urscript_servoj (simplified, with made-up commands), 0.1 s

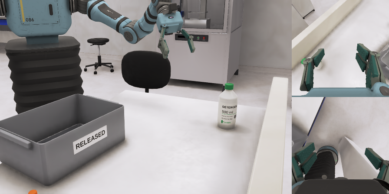R joints 70 14 45 0 -110 0, 554 -355 1133, 7 -11 -99, -23 -97 9, 120. L joints 52 35 77 37 -86 165, 600 423 1206, 71 -2 -70, -11 -99 -8, 83. Torso joints 488. Camera 1511 -28 1390, -89 32 -33, 34 94 -1
right: servoj([1.2148, 0.2495, 0.7922, -0.0009, -1.9277, 0.0002])
right: rq_move(0)
left: servoj([0.9025, 0.6173, 1.3473, 0.6370, -1.5033, 2.8767])
left: rq_move(79)
set_torso([0.488])

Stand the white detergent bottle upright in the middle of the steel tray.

right: servoj([1.2151, 0.2491, 0.7916, -0.0020, -1.9274, 0.0001])
left: servoj([0.9014, 0.6872, 1.2761, 0.6222, -1.3440, 2.9139])
left: rq_move(66)
